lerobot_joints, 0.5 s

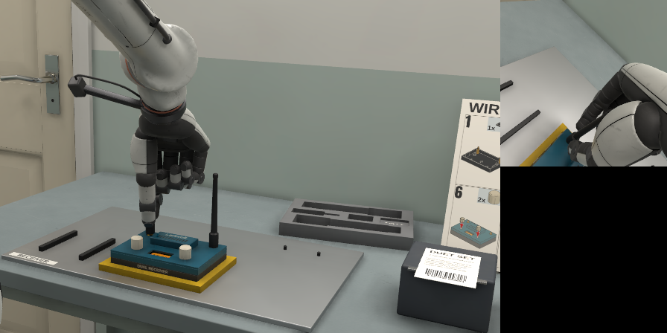R joints 5 0 120 19 32 -43, 592 25 81, -3 7 -100, 98 18 -2, 5, tips 21 47 176, 22 86 178, 9 62 105, -14 57 94, -30 55 84. Torso joints 371. Base. Camera -298 -369 396, 94 25 -24, 26 -96 4
{"j1.pos": 5.2, "j2.pos": 0.0, "j3.pos": 120.3, "j4.pos": 18.8, "j5.pos": 32.5, "j6.pos": -43.1, "grip.pos": 4, "thumb_x.pos": 21.2, "thumb_y.pos": 47.5, "thumb_z.pos": 176.2, "index_x.pos": 22.4, "index_y.pos": 85.8, "index_z.pos": 178.1, "middle_x.pos": 9.0, "middle_y.pos": 61.7, "middle_z.pos": 105.4, "ring_x.pos": -13.6, "ring_y.pos": 57.0, "ring_z.pos": 93.8, "little_x.pos": -30.5, "little_y.pos": 55.1, "little_z.pos": 84.1, "t1.pos": 371.4, "forward.pos": 0.0, "left.pos": 0.0, "turn_left.pos": 0.0}

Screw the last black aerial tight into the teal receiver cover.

{"j1.pos": 11.6, "j2.pos": 9.7, "j3.pos": 108.9, "j4.pos": 27.1, "j5.pos": 59.1, "j6.pos": -94.1, "grip.pos": 4, "thumb_x.pos": 21.2, "thumb_y.pos": 47.6, "thumb_z.pos": 176.1, "index_x.pos": 22.1, "index_y.pos": 86.3, "index_z.pos": 178.0, "middle_x.pos": 8.9, "middle_y.pos": 62.0, "middle_z.pos": 105.1, "ring_x.pos": -13.6, "ring_y.pos": 57.1, "ring_z.pos": 94.0, "little_x.pos": -30.2, "little_y.pos": 55.1, "little_z.pos": 84.1, "t1.pos": 371.4, "forward.pos": 0.0, "left.pos": -0.1, "turn_left.pos": 0.0}
